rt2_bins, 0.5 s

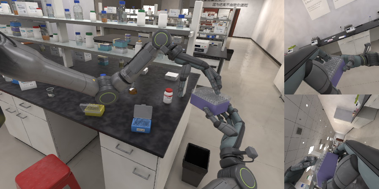R 829 81 360, -15 91 39, 99 16 1, 80, tips 17 7 148, 24 105 149, 4 106 149, -15 99 145, -33 100 130. L 776 134 408, 9 -35 -93, -83 49 -26, 114, tips 18 13 147, 25 -123 149, 5 -125 149, -15 -126 144, -33 -123 122. Camera 388 -292 669, 31 83 -47, 95 -32 4

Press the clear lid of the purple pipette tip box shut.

0 128 128 128 128 128 128 110 128 128 128 128 128 128 128 128 128 128 128 128 128 128 128 140 138 139 120 159 185 0 128 128 128 128 128 128 127 129 128 128 128 128 128 128 128
